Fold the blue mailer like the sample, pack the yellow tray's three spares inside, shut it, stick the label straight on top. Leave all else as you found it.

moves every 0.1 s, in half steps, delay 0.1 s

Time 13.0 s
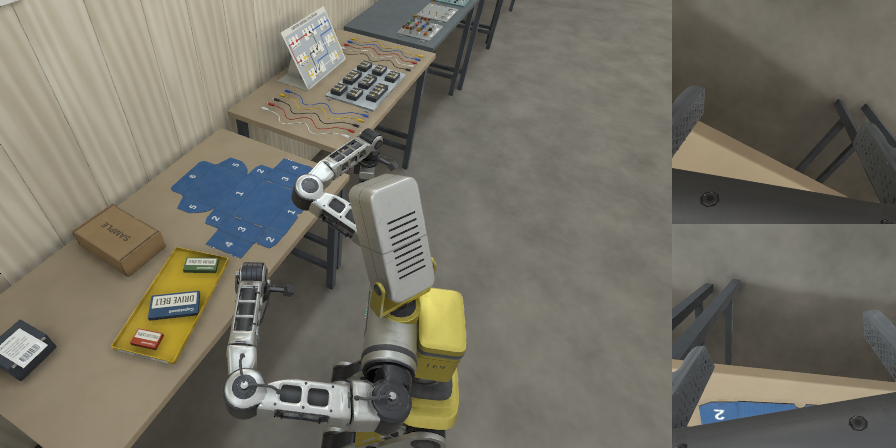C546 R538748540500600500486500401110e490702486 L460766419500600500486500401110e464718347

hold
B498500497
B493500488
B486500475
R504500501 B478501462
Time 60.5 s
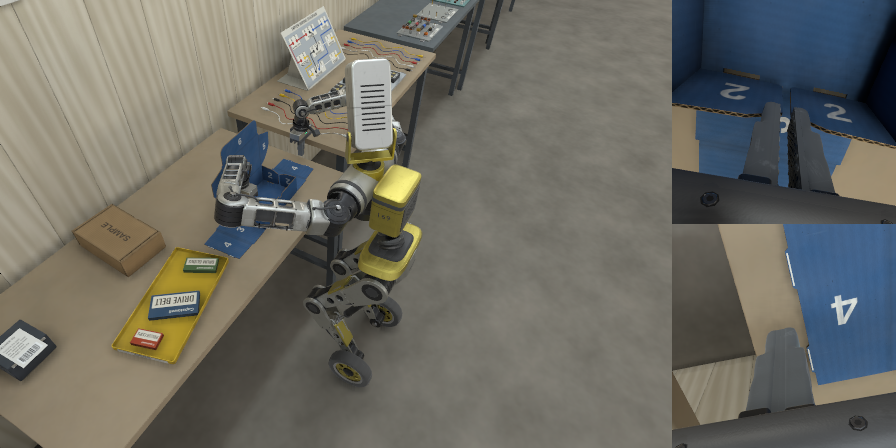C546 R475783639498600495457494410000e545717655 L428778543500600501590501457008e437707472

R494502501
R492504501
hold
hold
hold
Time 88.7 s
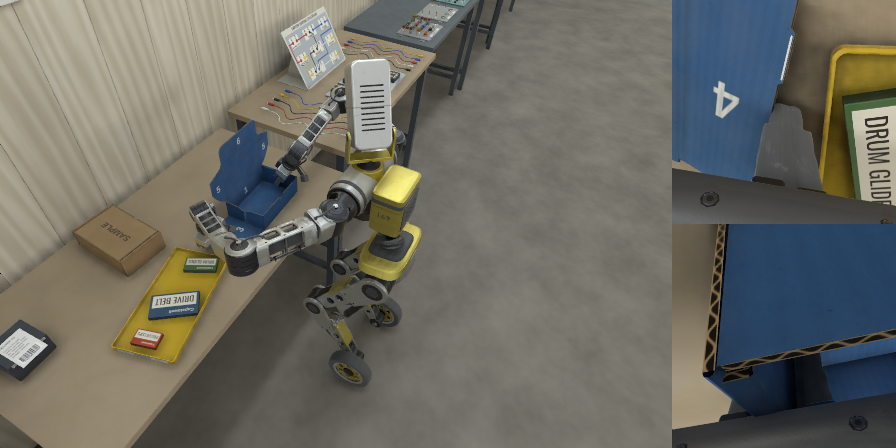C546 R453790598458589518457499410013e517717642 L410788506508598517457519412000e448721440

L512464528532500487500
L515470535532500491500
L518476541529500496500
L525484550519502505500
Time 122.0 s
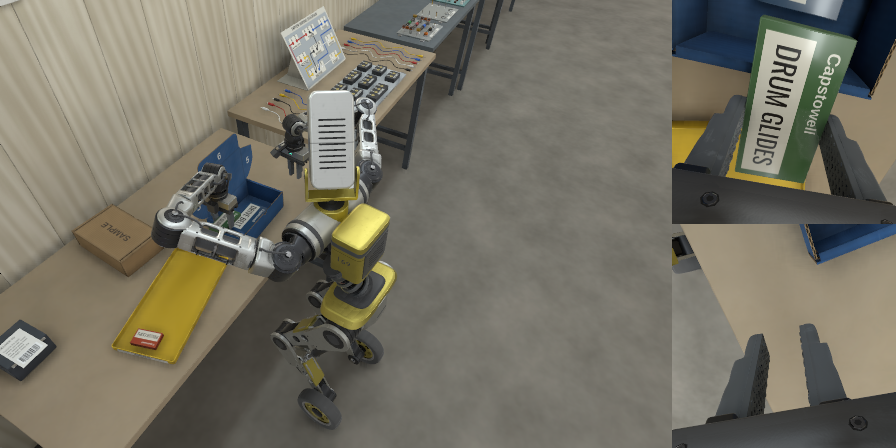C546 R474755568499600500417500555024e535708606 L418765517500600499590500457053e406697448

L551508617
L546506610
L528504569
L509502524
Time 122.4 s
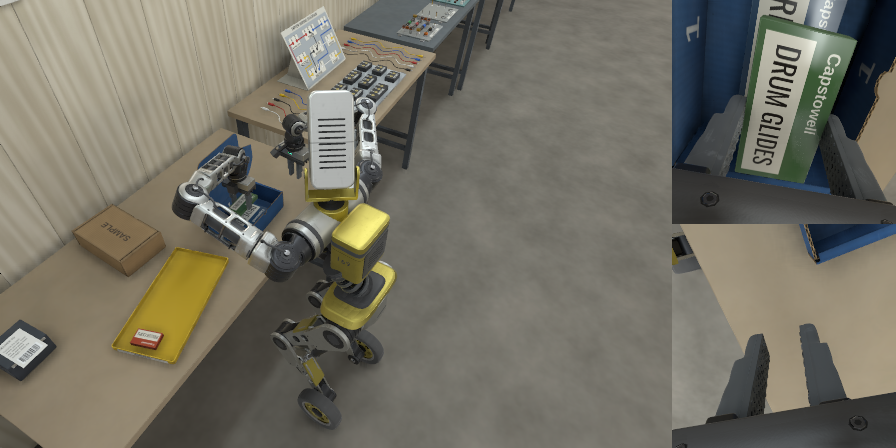C546 R474755568499600500417500555024e535708606 L429767542500600499590500457053e413699473

hold
hold
hold
hold
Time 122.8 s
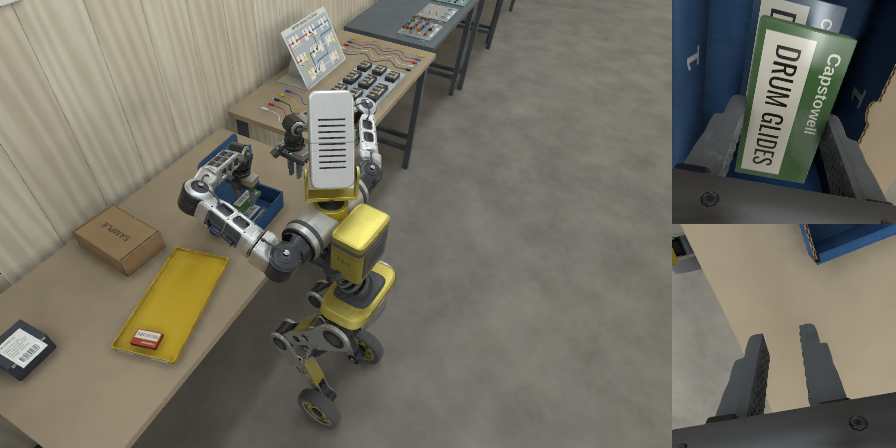C546 R474755568499600500417500555024e535708606 L430767545500600500590500457053e414700476

L498540500
L498578500
L500584500
L500564500e498526512
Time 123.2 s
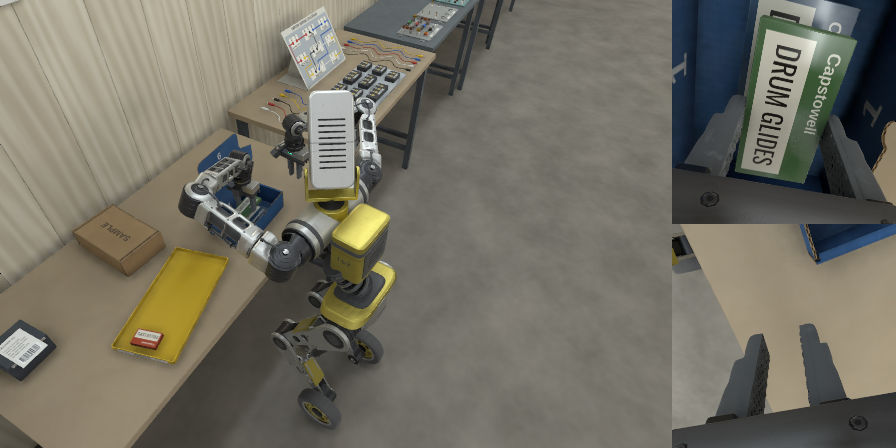C546 R474755568499600500417500555024e536708606 L430778545500600500590500457053e413704477

L500546498
L500534500
L500520500
L500506500500500500515
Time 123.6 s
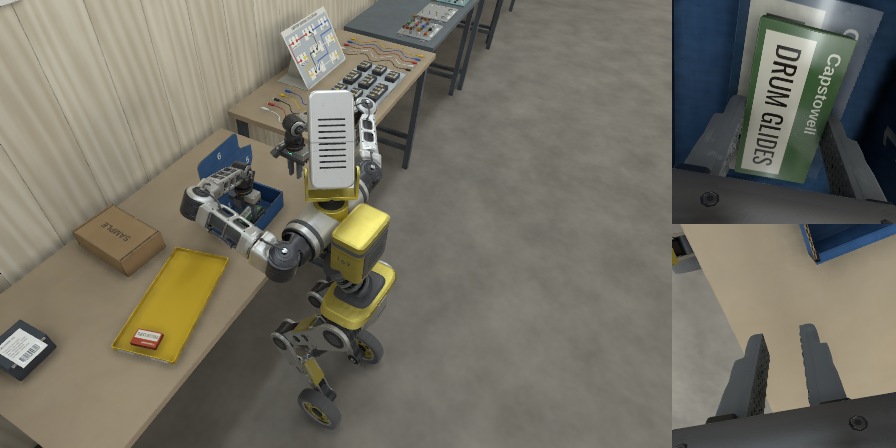C546 R474755568499600500417500555024e535708606 L430787545500600500590500457054e412709479

L500500500
hold
hold
L500492500
L502452498
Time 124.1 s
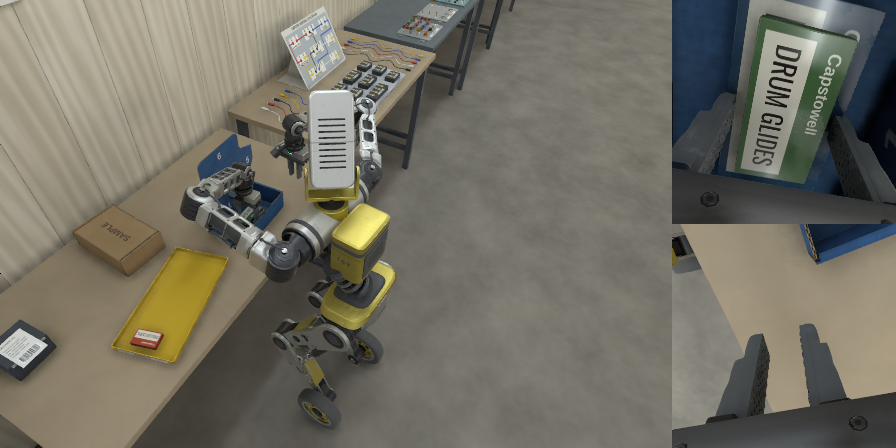C546 R474755568499600500417500555024e535708606 L430788545500600500590500457068e412709479

L501412494
L489400468
L475412438
L463444412
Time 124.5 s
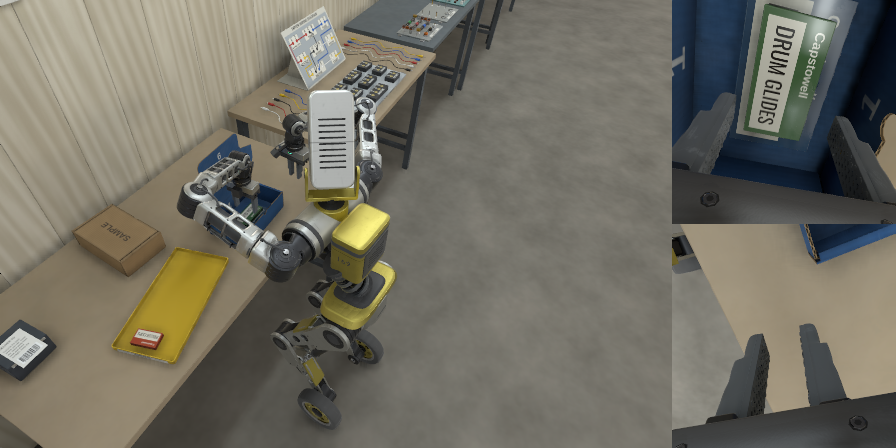C546 R475755568499600500417500555024e536708606 L429772542500600500590500457068e412701474

L455478396e473482395
L449496391e476492387
L449498391e483502386
L449498391498502500500e491510385
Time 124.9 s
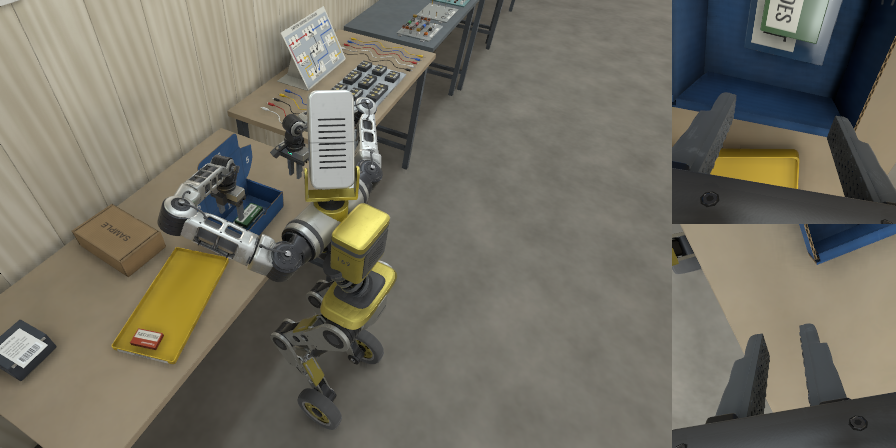C546 R474755568499600500417500555024e536708606 L421765524500600500590500457068e406696451

L452498390498508500500e501514385
L454500388498524500500
L458504389498540500500
L458506389498550500500
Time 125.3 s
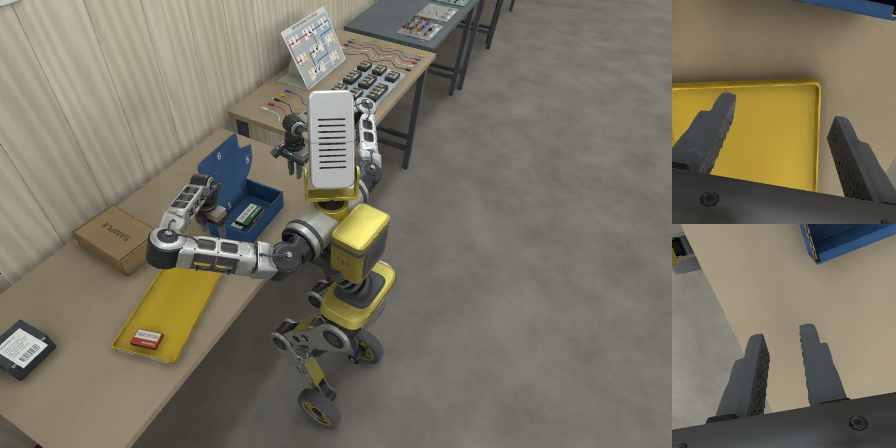C546 R474755568499600500417500555024e536708606 L409764497500600500586500449068e406700425

L458506389500552500500
L458506387500552500500
L458504387498552502500
L458504389498550502500
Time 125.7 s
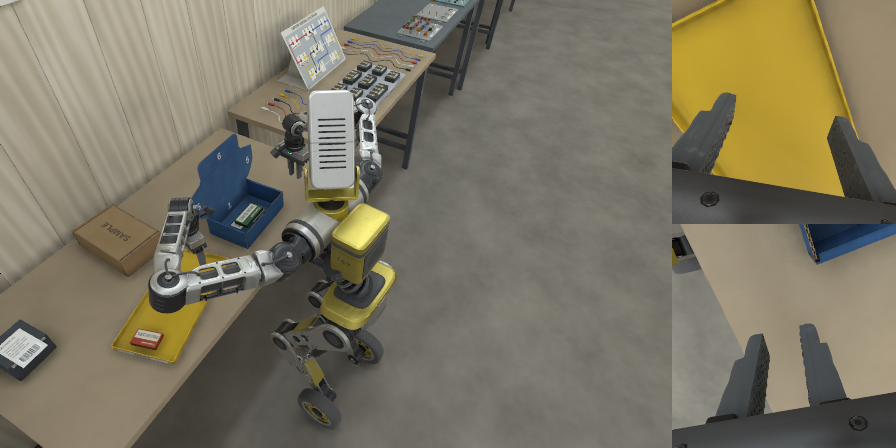C546 R474755568499600500417500555024e536708606 L401766473500600501561501421068e413710401

L458506389498550500503
L456506386498552500500
L458506387498552500500
L458504387498550500500
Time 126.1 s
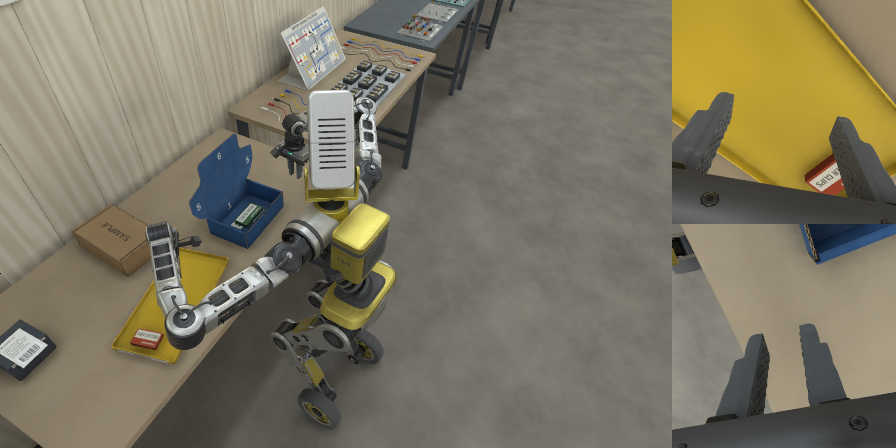C546 R474755568499600500417500555024e536708606 L392767449500600501527501404071e425721385

L456504386498550502503
L456506386500552502500e540534478
L459504395500548500500e529528484
L474502433498530500500e513516494
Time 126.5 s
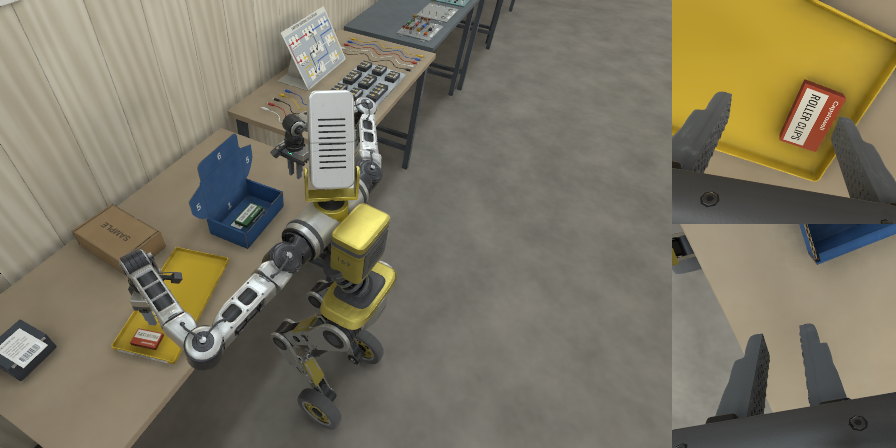C546 R474755568499600500417500555024e536708606 L383768424500600501489501401074e436729377

hold
hold
hold
L498500500
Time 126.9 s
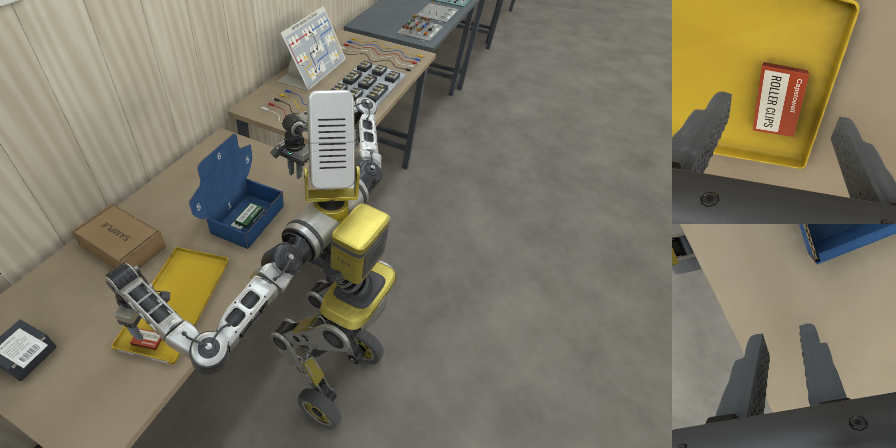C546 R474755568499600500417500555024e536708606 L380768416500600500476500403074e438731376

hold
L488520502500498500500
L466556509500494500500
L460580510500494500495
L471584506500496502500
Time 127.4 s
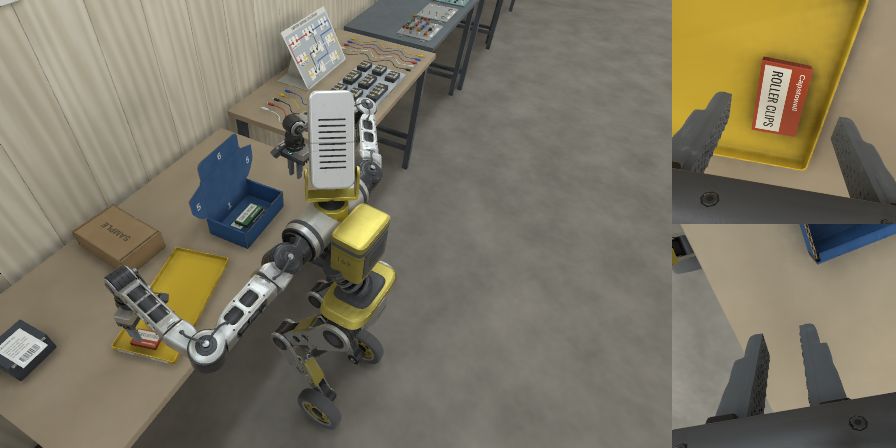C546 R474755568499600500417499555024e535708606 L376774416500600500478500402074e436730377

L486572502
L496556501500498500497
L500536500
L500516498
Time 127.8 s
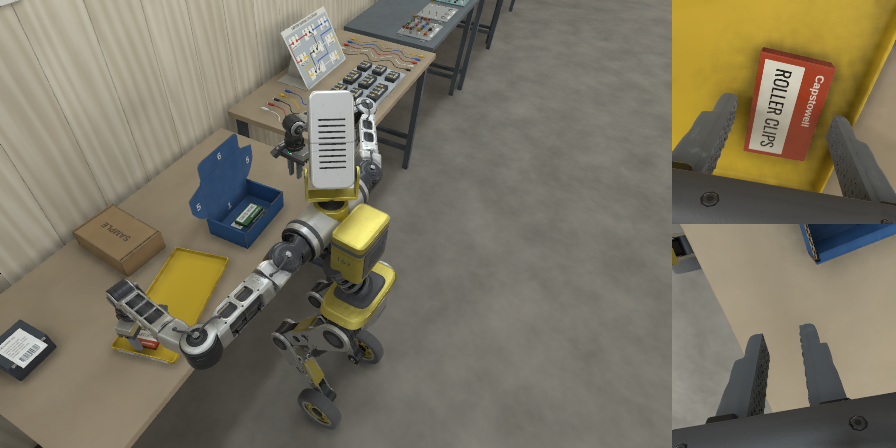C546 R474755568499600500417500555024e535708606 L372789417500600500480500402066e433728379

L499502496500500502495
hold
L500500500500500500495
hold
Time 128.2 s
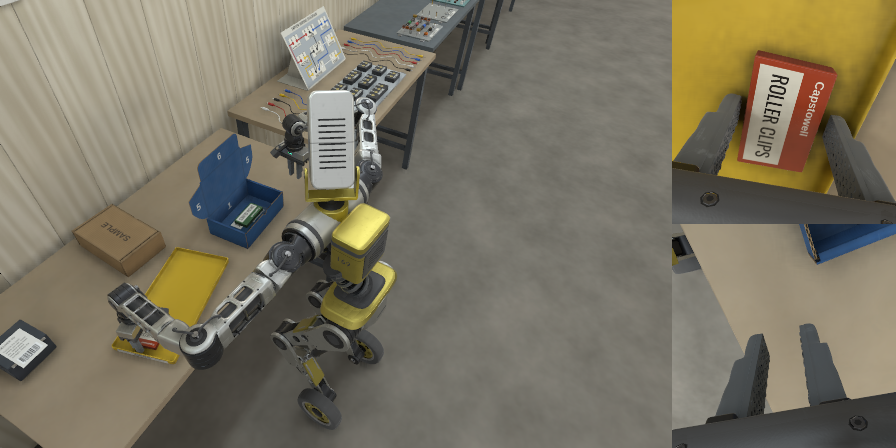C546 R474755568499600500417500555024e535708606 L372791417500600500481499402061e433728379

L500500500500500500495
hold
L500500500500500500495
hold
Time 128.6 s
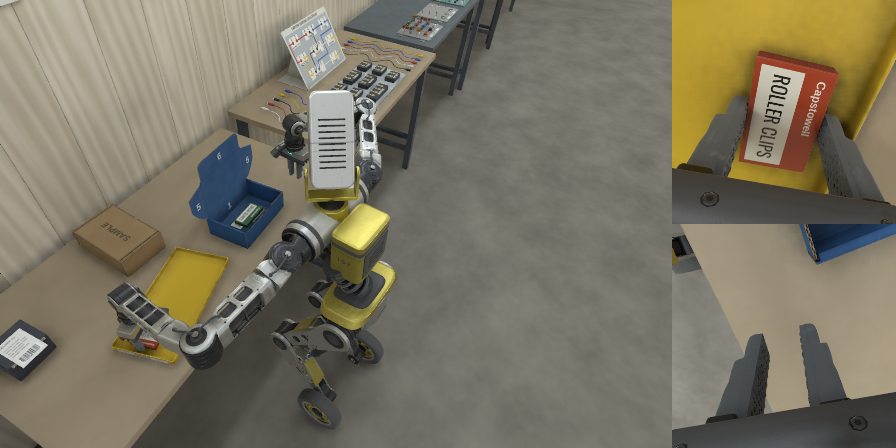C546 R474755568499600500417500555024e535708606 L372791417500600500481500402051e433728379

L500500500500500500495
hold
L500478500
L500442500
L505412509
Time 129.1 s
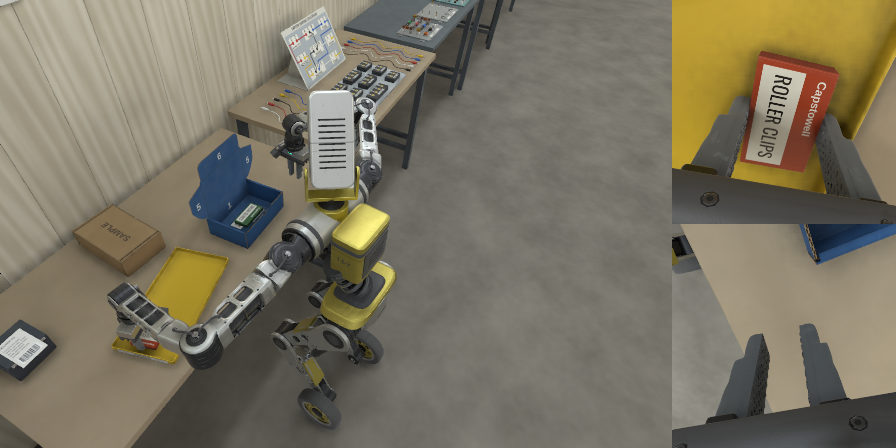C546 R474755568499600500417500555024e535708606 L372790417500600500481500402049e433728379

L513400524
L523412550500492498500
L535438578500476498500
L544466600500460500500
